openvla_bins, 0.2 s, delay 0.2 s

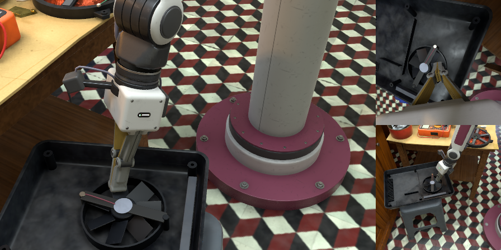R -113 91 689, -22 87 44, -41 -49 77, 0. Camera 1002, 1 -72 -69

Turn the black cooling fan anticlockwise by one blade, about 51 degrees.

128 121 122 128 128 128 0
